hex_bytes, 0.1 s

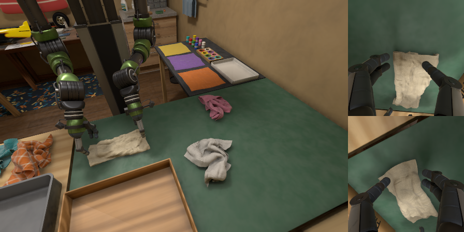R -382 543 401, 0 100 0, -3 0 100, 67, tips 0 -43 146, 12 42 146, -12 42 147. L -178 546 485, -1 100 0, 39 0 -92, 68, tips 0 43 146, 12 -42 147, -12 -42 147. Base. Camera 600, -3 70 72, 100 4 0

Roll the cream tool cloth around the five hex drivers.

7FE80081081A7FC76F76A8008008008008008008008008007FC80D80E800800800745800800800800800800800800800800800800
